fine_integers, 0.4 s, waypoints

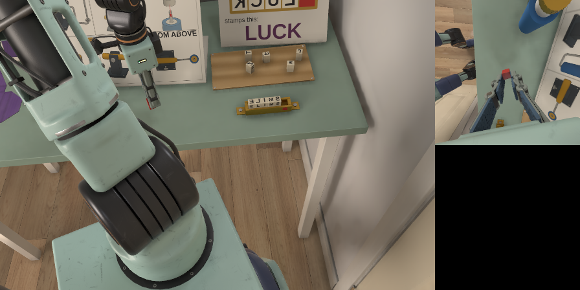R 438 -70 894, -1 0 -100, 100 1 -1, 17. Base. Camera -209 -38 1560, 55 -15 -82, -37 -92 -8
43795,-6957,89413,-22013,-22313,27,1688,0,0,0

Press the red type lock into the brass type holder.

38674,-20483,90426,-23682,-20607,98,833,-1,22,1
